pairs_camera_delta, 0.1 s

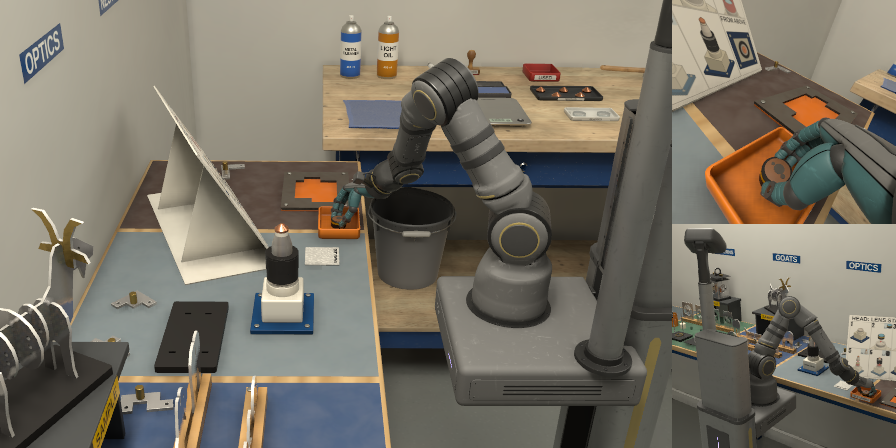R 8 -11 1681, -46 85 26, -34 -44 83, 26, tips 12 21 104, 17 59 105, 3 60 105. Base. Camera 1648, 1 -88 -47

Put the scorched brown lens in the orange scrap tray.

position x=+0 y=+0 z=+0 grip=+1 thumb thumb_x=+0 thumb_y=-1 thumb_z=+0 index index_x=+0 index_y=+1 index_z=+0 middle middle_x=+0 middle_y=+1 middle_z=+0 | base forward=+0 left=+0 turn_left=+0.0
